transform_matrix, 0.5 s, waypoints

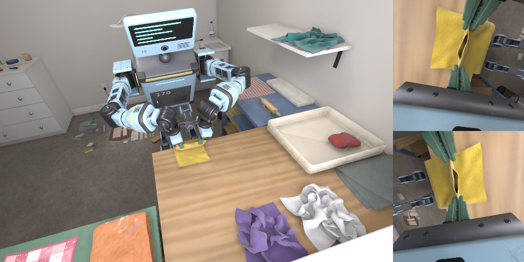R 564 -28 838, -18 19 -96, 98 1 -18, 3. L 565 67 836, -18 -19 -97, -98 1 18, 3. Base. Camera 1276 -78 1488, -77 14 -63, 25 97 -8
right matrix: 0.026 0.983 -0.180 0.564 0.981 0.009 0.194 -0.028 0.192 -0.182 -0.964 0.838; gripper: 0.003
left matrix: 0.020 -0.983 -0.181 0.565 -0.982 0.014 -0.187 0.067 0.187 0.182 -0.965 0.836; gripper: 0.003
base: 0.000 0.000 0.000

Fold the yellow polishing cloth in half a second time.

right matrix: 0.064 0.941 -0.332 0.602 0.980 0.003 0.197 -0.027 0.186 -0.338 -0.923 0.785; gripper: 0.000
left matrix: 0.051 -0.942 -0.332 0.604 -0.983 0.011 -0.182 0.068 0.175 0.336 -0.925 0.783; gripper: 0.000
